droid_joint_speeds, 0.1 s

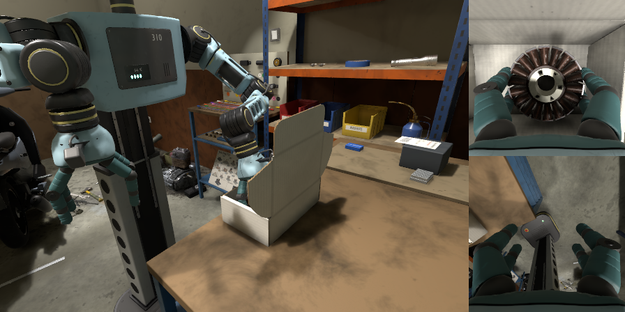R joints 110 87 -117 137 -95 84 -10, 330 -295 1030, 0 1 -100, -50 -86 0, 87, tips 19 -52 131, 19 52 132, -19 51 131, -19 -51 131. L joints 45 25 -76 102 -152 81 -24, 464 30 889, 39 -5 -92, -13 -99 0, 99, tips 19 56 131, 19 -59 132, -19 -59 132, -19 56 132. Torso joints 795. Base. Camera 742 -449 1257, -56 73 -39, 80 59 -6

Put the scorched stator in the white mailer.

[0.00, 0.00, 0.00, 0.00, 0.00, 0.00, 0.00, 0.22, 0.000, 0.000, 0.000, 0.000, 0.000, 0.000, 0.000, 0.000, 0.000, 0.000, 0.000, 0.000, -0.01, 0.00, -0.02, -0.03, -0.02, -0.04, 0.01, 0.25, 0.000, 0.000, 0.000, 0.000, 0.000, 0.000, 0.000, 0.000, 0.000, 0.000, 0.000, 0.000, 0.000, 0.000, 0.000, 0.00]
